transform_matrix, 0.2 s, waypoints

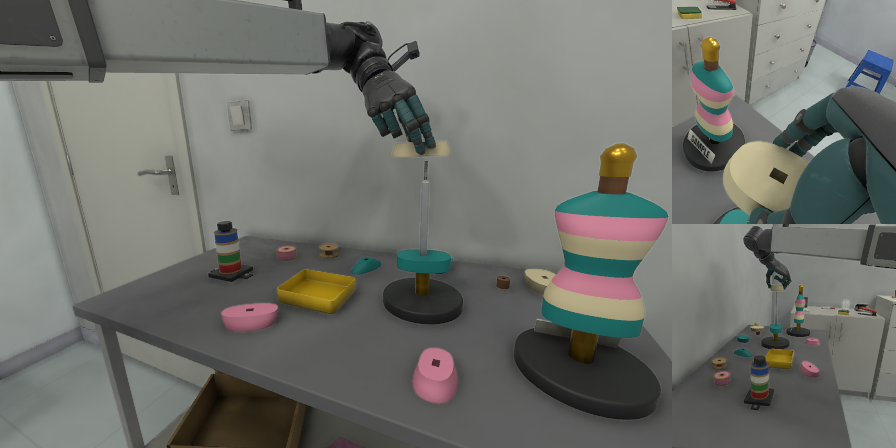R 669 -466 1091, 15 -40 -91, -93 -36 0, 51, tips 15 13 122, 24 79 123, 6 79 123, -8 29 65, -16 31 56. Base. Camera 141 -566 1094, 87 43 -25, 43 -90 -4
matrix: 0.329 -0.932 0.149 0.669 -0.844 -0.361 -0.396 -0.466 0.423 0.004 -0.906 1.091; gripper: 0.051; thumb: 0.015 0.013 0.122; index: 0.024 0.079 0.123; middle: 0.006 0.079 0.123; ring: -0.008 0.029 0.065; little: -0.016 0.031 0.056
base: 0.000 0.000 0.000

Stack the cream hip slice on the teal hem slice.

matrix: 0.325 -0.932 0.158 0.671 -0.844 -0.361 -0.397 -0.474 0.427 -0.004 -0.904 1.086; gripper: 0.037; thumb: 0.017 0.037 0.117; index: 0.023 0.067 0.122; middle: 0.006 0.066 0.120; ring: -0.008 0.028 0.063; little: -0.016 0.030 0.057
